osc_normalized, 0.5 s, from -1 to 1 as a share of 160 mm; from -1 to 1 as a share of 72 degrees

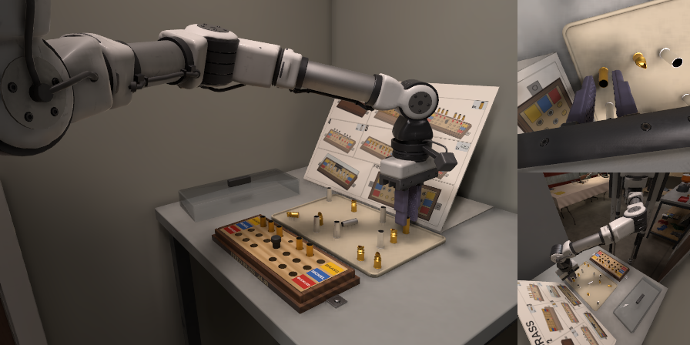R 793 -248 40, 0 0 -100, -91 42 0, 22. Base. Camera 73 -390 374, 79 52 -32, 53 -84 -6

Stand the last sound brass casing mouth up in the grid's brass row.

[0.001, 0.001, -0.003, 0.000, 0.000, 0.000, 0.89, 0.000, 0.000, 0.000]
